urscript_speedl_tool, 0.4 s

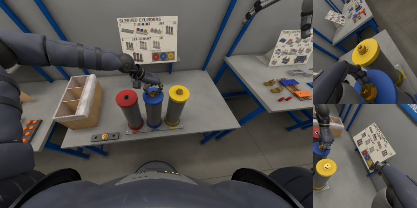R 359 136 380, 0 100 -1, -70 0 71, 96, tips 15 -32 111, 21 124 112, 4 125 112, -12 126 109, -30 121 88. L -18 435 380, 0 100 1, -94 0 -33, 42, tips 15 -18 124, 24 -75 125, 7 -75 125, -10 -40 65, -22 -39 59. Base. Head 0 55. Camera 1504, 0 82 57, 100 0 0

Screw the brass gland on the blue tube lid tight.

speedl(in_tool([0.000, 0.000, 0.000, 0.00, 0.00, 0.00]), a=5) # right
rq_move(0) # right
set_thumb([0.000, 0.000, 0.000]) # right
set_index([0.000, 0.000, 0.000]) # right
set_middle([0.000, 0.000, 0.000]) # right
set_ring([0.000, 0.000, 0.000]) # right
set_little([0.000, 0.000, 0.000]) # right
speedl(in_tool([0.001, 0.002, 0.001, 0.00, 0.00, -0.88]), a=5) # left
rq_move(143) # left
set_thumb([0.000, 0.000, 0.000]) # left
set_index([0.000, 0.000, 0.000]) # left
set_middle([0.000, 0.000, 0.000]) # left
set_ring([0.000, 0.000, 0.000]) # left
set_little([0.000, 0.000, 0.000]) # left
set_base([0.000, 0.000, 0.000])
set_head([0.00, 0.00])
